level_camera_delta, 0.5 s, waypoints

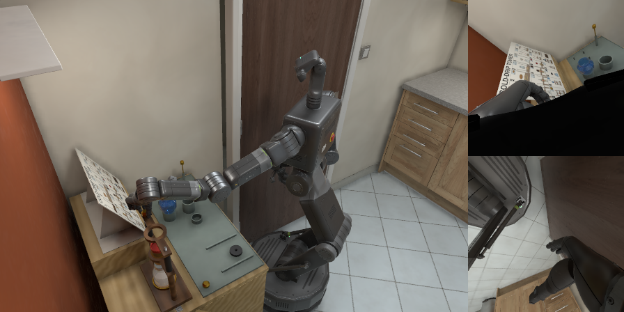R 362 1338 1553, 90 42 -8, -32 80 51, 96, tips 15 -12 123, 21 106 124, 4 106 125, -13 107 122, -28 104 102. L -331 944 921, 0 100 0, 64 0 -77, 23, tips 17 -27 124, 24 -66 125, 6 -65 125, -10 -41 57, -22 -41 52. Base. Camera 2055, 0 59 80, 100 0 0

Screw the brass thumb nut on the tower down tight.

R500500500500500500500 L500499501501374500504t499501500i499498500m500498500r500500501l500500501
